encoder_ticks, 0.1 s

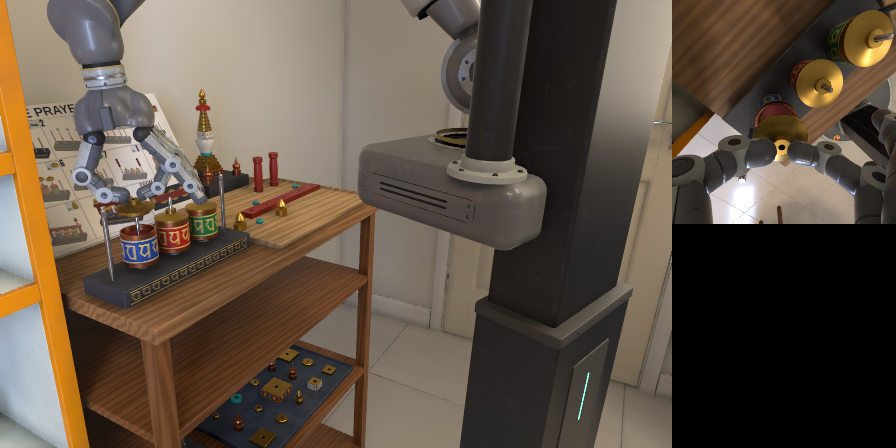R joints -34 35 20 98 -33 66 160, 418 398 153, -5 -10 -99, -46 -88 12, 9, tips 0 -19 158, 30 95 176, 0 13 160, -30 99 175. Torso joints 832. Base. Camera -381 669 396, 71 -62 -34, -65 -76 2
1664,2444,2273,3167,1673,2796,3866,9,0,-19,158,30,95,176,0,13,160,-30,99,175,832,0,0,2048

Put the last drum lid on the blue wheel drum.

1660,2462,2267,3172,1675,2769,3880,0,0,-14,156,30,95,176,0,6,156,-30,99,175,832,0,0,2048
